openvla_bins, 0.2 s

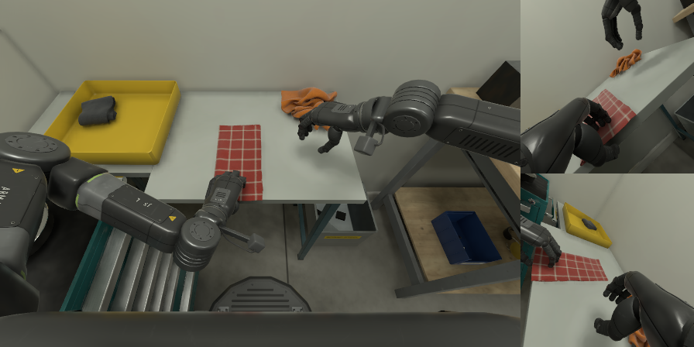R 132 -80 553, -16 43 89, -75 -64 18, 41, tips 16 19 125, 21 75 125, 4 75 125, -12 75 122, -27 77 110. L -59 59 592, 9 17 98, -20 97 -16, 41, tips 15 -20 124, 21 -75 126, 4 -77 125, -13 -75 122, -28 -75 109. Base. Head 0 55. Camera 527, 0 -56 -83

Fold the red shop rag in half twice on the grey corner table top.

128 128 128 128 128 128 108 128 128 128 128 128 128 128 128 128 128 128 128 128 128 128 128 128 127 128 128 128 86 128 126 128 128 131 128 128 130 128 128 131 128 128 131 128 128 128 128 128 128
